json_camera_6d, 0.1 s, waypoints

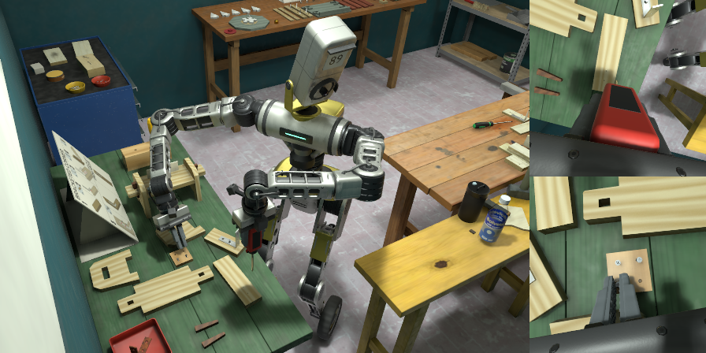R -275 224 1513, 28 93 23, -80 36 -47, 7. L -35 173 1288, -6 73 68, 83 -34 44, 42. Base. Camera 1988, 1 -78 -63
{"right": {"position": [-0.275, 0.224, 1.513], "rotation": [0.526, 0.055, -0.849, -0.803, 0.360, -0.475], "gripper": 0.007}, "left": {"position": [-0.035, 0.173, 1.288], "rotation": [-0.551, -0.592, 0.588, 0.832, -0.339, 0.438], "gripper": 0.042}, "base": [0.000, 0.000, 0.000]}

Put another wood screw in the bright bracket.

{"right": {"position": [-0.269, 0.220, 1.512], "rotation": [0.559, 0.053, -0.828, -0.779, 0.376, -0.502], "gripper": 0.004}, "left": {"position": [-0.034, 0.172, 1.289], "rotation": [-0.551, -0.592, 0.588, 0.832, -0.339, 0.439], "gripper": 0.032}, "base": [0.000, 0.000, 0.000]}
